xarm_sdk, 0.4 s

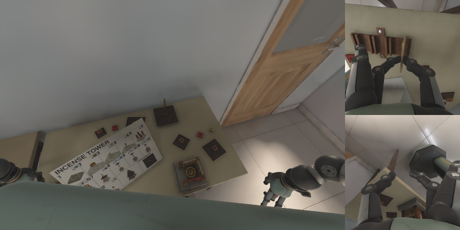R 263 -419 114, 0 1 -100, -96 28 0, 30, tips 0 -25 145, 23 101 131, 0 23 146, -23 100 131. L 180 657 81, -7 -3 -100, 92 39 -8, 0, tips 0 8 144, 23 -85 142, 0 -8 146, -23 -83 143. Base. Camera 124 8 848, 57 5 -82, 9 -100 0
right.set_servo_cartesian([262.6, -419.5, 113.6, 179.8, 0.3, -106.1])
right.set_gripper_position(200)
right.move_thumb(0.0, -24.6, 144.7)
right.move_index(23.0, 100.7, 131.0)
right.move_middle(0.0, 22.7, 146.2)
right.move_ring(-23.0, 100.3, 131.3)
left.set_servo_cartesian([180.0, 657.4, 81.2, -175.5, 0.0, 112.9])
left.set_gripper_position(0)
left.move_thumb(0.0, 7.7, 144.3)
left.move_index(23.0, -85.4, 142.3)
left.move_middle(0.0, -8.0, 146.2)
left.move_ring(-23.0, -83.4, 142.7)
base.move(0.0, 0.0, 0.0)

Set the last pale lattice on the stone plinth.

right.set_servo_cartesian([262.7, -419.6, 113.6, 179.8, 0.3, -106.1])
right.set_gripper_position(197)
right.move_thumb(0.0, -24.3, 144.7)
right.move_index(23.0, 102.9, 128.8)
right.move_middle(0.0, 23.2, 146.4)
right.move_ring(-23.0, 103.5, 128.1)
left.set_servo_cartesian([180.8, 656.6, 94.1, -175.6, 0.0, 112.9])
left.set_gripper_position(3)
left.move_thumb(0.0, -11.4, 134.2)
left.move_index(23.0, -87.4, 140.7)
left.move_middle(0.0, 21.5, 127.8)
left.move_ring(-23.0, -80.0, 144.5)
base.move(0.0, 0.2, 0.0)
